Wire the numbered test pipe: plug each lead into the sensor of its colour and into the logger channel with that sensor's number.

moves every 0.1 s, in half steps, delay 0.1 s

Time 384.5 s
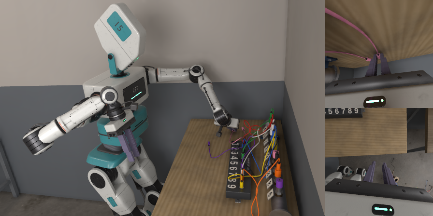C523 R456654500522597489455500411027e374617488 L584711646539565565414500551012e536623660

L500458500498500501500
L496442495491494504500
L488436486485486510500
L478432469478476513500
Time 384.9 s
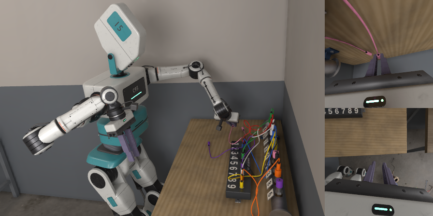C523 R456654500522597489455500411027e374617488 L583701645535569563412501548012e536618663

L467432447468470516500e495458509
L453440423461464515500
L443452401455460513500
L437472386452460510500
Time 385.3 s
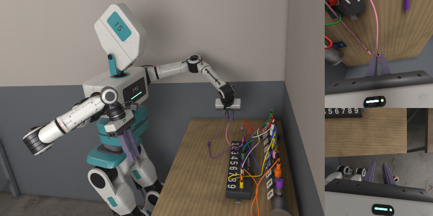C523 R456654500522597489455500411027e374617488 L574687631513587548403501526012e535610666

L438490379450460507500e500500500
L440502378451462504500e501504502
L443506374451462500500e502512508
L446508373449460496500e502512513
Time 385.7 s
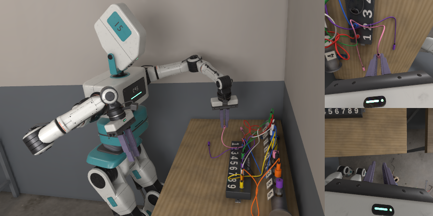C523 R456654500522597489455500411027e375617488 L561685605500599515400501496012e535610665

L455510373449460492500
L468514371450460489500
L485520369453460485500
L523530379453462481500
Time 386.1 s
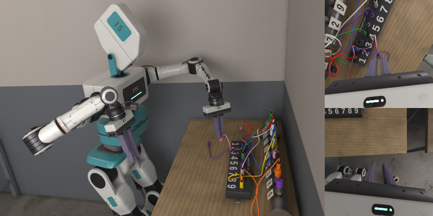C523 R456654500522597489455500411027e375617488 L553687577508597479406500465012e536613665

L557536394455462475500e500532473
L572532411459466476500
L570522425466470476500
L557516443475476481500
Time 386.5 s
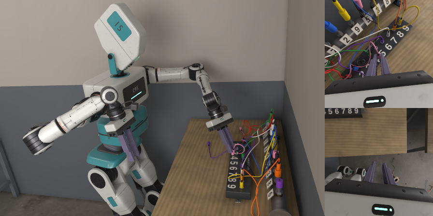C523 R456654500522597489455500411027e374617488 L564694555532584457420500440012e536620658

L541510460483484484500
L523504480490492489500
L508502494
hold
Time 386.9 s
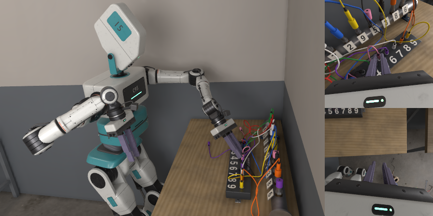C523 R456654500522597489455500411027e374617488 L572695548544576452426500432012e535626653

hold
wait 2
L501502502
hold
hold
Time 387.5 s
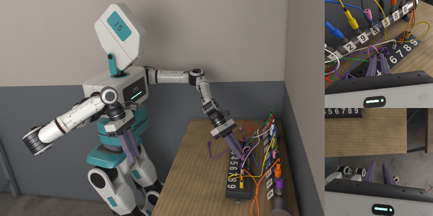C523 R456654500522597489455500411027e374617488 L572695548544576452426500432012e535626653

hold
L498510501
L497518504
L497518504
L498516501
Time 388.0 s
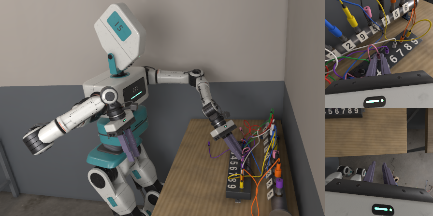C523 R456654500522597489455500411027e374617488 L571698548544576452426500432012e534628653

L500516500
L500516500e499500494
hold
hold
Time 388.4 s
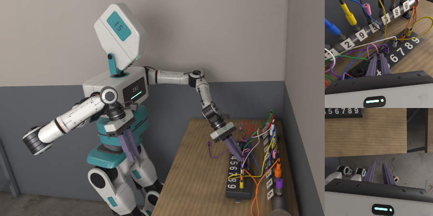C523 R456653500522597489455500411027e374617488 L571700548545575451426500432012e534629653

L498518501
L499524503
L499528503
L499528503
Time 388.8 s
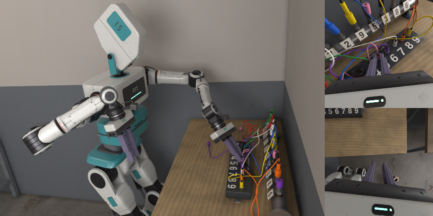C523 R455653500522597489455500411027e374617488 L571701548545575451426500432012e534629653

L499528503
L499526503
L498516501
L498506501
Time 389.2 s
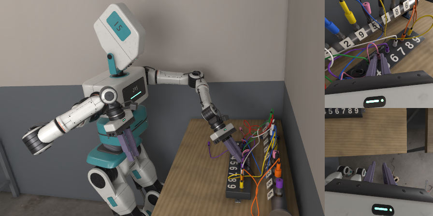C523 R455653500522597489455500411027e374617488 L572701548546574450426500432012e534630653

L500502500
hold
hold
hold
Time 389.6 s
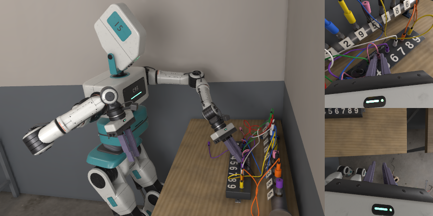C523 R456654500522597489455500411027e374617488 L572701548544575452426500432012e534629653

L500502500500500500515
hold
hold
hold
hold
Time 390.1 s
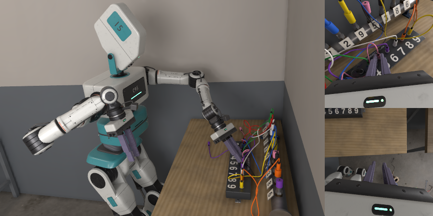C523 R456653500522597489455500411027e374617488 L571701548545575451426500432012e534629653

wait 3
L500500500
hold
L500498500
hold
hold
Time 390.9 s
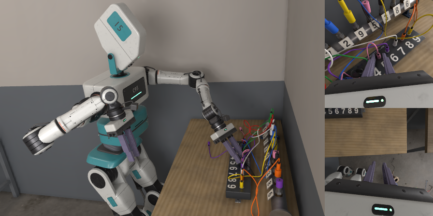C523 R456654500522597489455500411027e374617488 L571701548544575452426500432027e534629653

hold
L491488509
L479474521
L473464531
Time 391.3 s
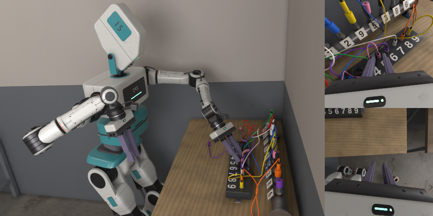C523 R456654500522597489455500411027e374617488 L570699549544575451426500432027e535629654

L472460538503500501500
L470454544510506506500e506454539
L469452551516514514500
L477456562525520519500
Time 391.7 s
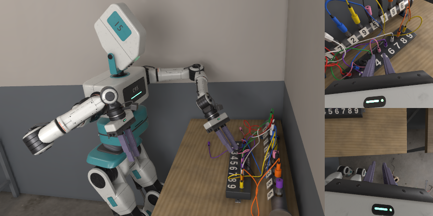C523 R456653500522597489455500411027e374617488 L564690558541579453424501435027e536622662

L485466574531524523500
L498478583534526524500
L510490593538528524500
L518500605542530522500
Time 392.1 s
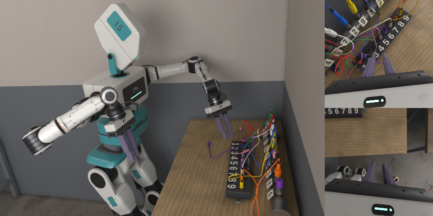C523 R456654500522597489455500411027e374617488 L562683575520593468414501450027e536613670

L524504613544532521500
L529506617547534519500e499486480
L531508618550534516500
L538510617553532512500
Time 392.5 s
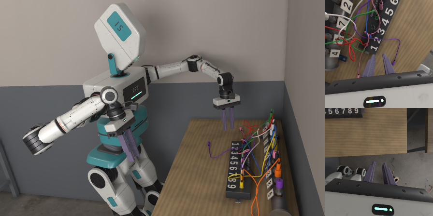C523 R456654500522597489455500411027e374617488 L567684600501600498404500473027e535611670

L542514618553532508500
L547516615551534504500
L553520612550532502500e498506470
L562530603539524499500
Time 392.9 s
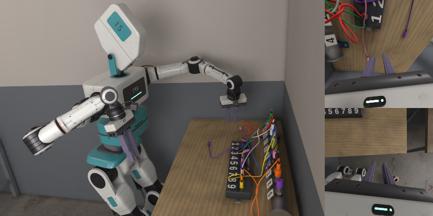C523 R456654500522597489455500411027e374617488 L576687625499594535400500498027e535612664

L568538589525514497500
L563548569513506498500
L552552548
L536550527501502497500
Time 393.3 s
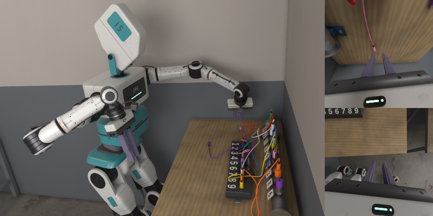C523 R456653500522597489455500411027e375617488 L590696643503587550400499507027e536617661

L520546514
L510528506
hold
hold
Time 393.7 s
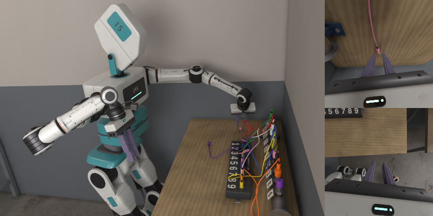C523 R456654500522597489455500411027e374617488 L594704646504587550400500508027e536624659

hold
L499518498
L499534498500502500500
L499534498
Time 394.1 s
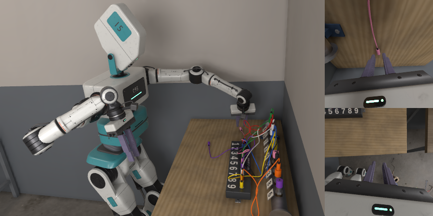C523 R456654500522597489455500411027e375617488 L593706646504587550400500508027e536625659

L500526500
L502518499
L499512498
L500506500
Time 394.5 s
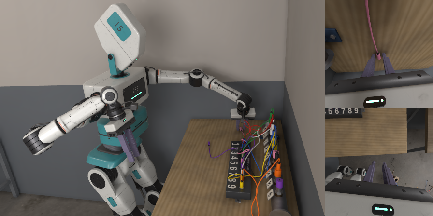C523 R456654500522597489455500411027e375617488 L594711646504587550400500509027e535628657

hold
hold
L500500500
L500500500500500500473
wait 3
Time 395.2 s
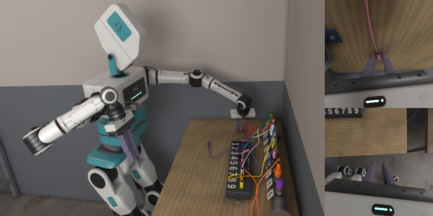C523 R456654500522597489455500411027e375617488 L593712646504587550400500509021e535629657

hold
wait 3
L500480500e504480498
L499458498e504466507
L494436492
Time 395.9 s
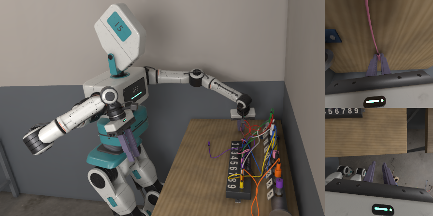C523 R456654500522597489455500411027e374617488 L594710646505587550400500509013e535627657

L484424486
L471416468498498501500
L456418450494494501500
L441428429481488503500
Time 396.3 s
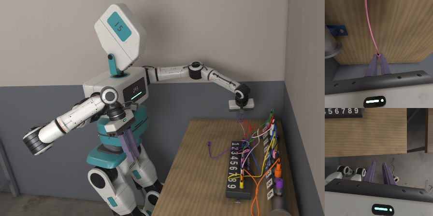C523 R456654500522597489455500411027e375617488 L590694642505587549400501508013e536617661

L429442414468480502500e497458526
L428454404461476501500e496466529
L434462392455474500500e497478526
L446470381454472498500e497488517
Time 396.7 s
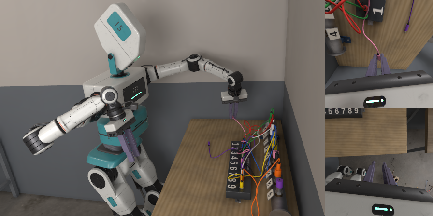C523 R456653500522597489455500411027e374617488 L576680624500595530400501496013e535608666

L461472374455472495500
L476474369456474492500
L491478364454474489500
L505482364455474486500e501504479
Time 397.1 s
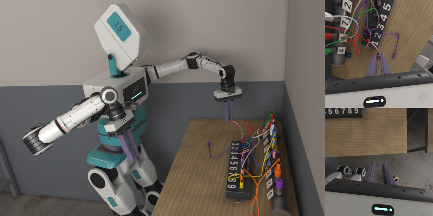C523 R456654500522597489455500411027e375617488 L567674597501600498403501475013e535606667

L516484365457474485500e499502471
L526484367458474483500
L533486368458474478500
L541486371459474476500
